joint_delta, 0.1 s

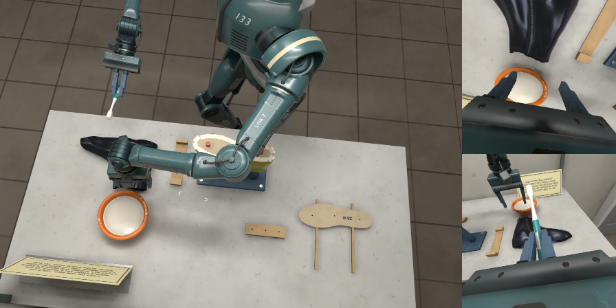R joints 44 50 -64 116 -135 26 9, 493 -62 187, 57 71 -40, 81 -58 12, 11. L joints 77 32 -86 71 -105 84 -80, 571 215 117, 6 7 -100, -87 50 -1, 85. Torso joints 446. Base. Camera 528 670 1346, -21 -30 -93, -88 48 4

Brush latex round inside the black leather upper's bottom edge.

R500500500500499501501489 B500500554
